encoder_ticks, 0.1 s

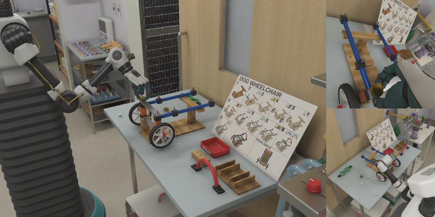R joints 21 10 106 -18 -101 42, 480 -358 172, 1 1 -100, 63 -78 0, 21, tips 14 28 124, 24 65 126, 6 64 124, -10 41 57, -21 41 52. Torso joints 436. Base. Camera 0 -1630 734, 38 82 -42, 90 -44 -5
2291,2166,3254,1849,896,2528,21,14,28,124,24,65,126,6,64,124,-10,41,57,-21,41,52,436,0,0,2048

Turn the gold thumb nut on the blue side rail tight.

2363,2101,3124,1669,818,2731,7,19,38,122,23,58,123,6,62,124,-11,42,57,-21,42,51,436,0,0,2048
